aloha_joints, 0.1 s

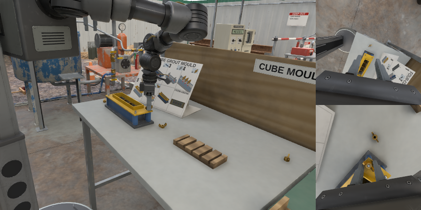R joints 81 37 -111 114 -69 -17 37, 424 -253 909, 0 0 -100, -80 -61 0, 28. L joints 140 21 -128 120 -53 33 -91, 446 180 1234, 0 0 -100, 100 -8 0, 40. Torso joints 855. Base. Camera -309 -849 1277, 75 56 -36, 61 -79 4
[2.451, 0.372, -2.229, 2.088, -0.931, 0.574, -1.595, 0.37, 1.418, 0.650, -1.929, 1.986, -1.199, -0.289, 0.652, 0.25, 0.855, 0.000, 0.000, 0.000]

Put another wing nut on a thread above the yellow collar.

[2.451, 0.373, -2.229, 2.090, -0.930, 0.573, -1.594, 0.37, 1.470, 0.660, -1.910, 2.041, -1.243, -0.249, 0.701, 0.25, 0.855, 0.000, 0.000, 0.000]
